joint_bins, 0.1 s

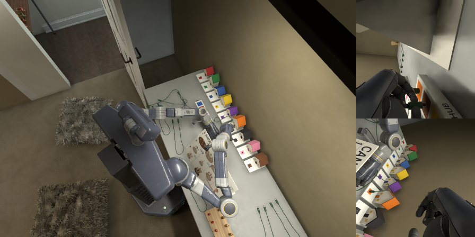R joints 67 78 -73 121 60 -66 -21, 497 -216 353, 56 -32 -76, 50 87 -1, 12, tips 17 28 106, 17 66 108, 6 44 74, -10 40 66, -21 39 60. L joints -1 44 -49 38 97 -57 -140, 544 -116 41, 45 -49 -74, 62 78 -14, 1, tips 16 -35 106, 18 -56 109, 6 -45 64, -10 -42 57, -21 -42 51. Torso joints 619. Base. Camera -48 -436 1607, 26 36 -89, 77 -64 -3

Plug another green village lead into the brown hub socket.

128 128 128 128 128 128 128 31 128 128 128 128 128 128 128 128 128 128 128 128 128 128 128 126 129 130 123 131 125 123 0 128 128 128 128 128 128 128 128 128 128 127 128 128 128 128 128 128 128 128
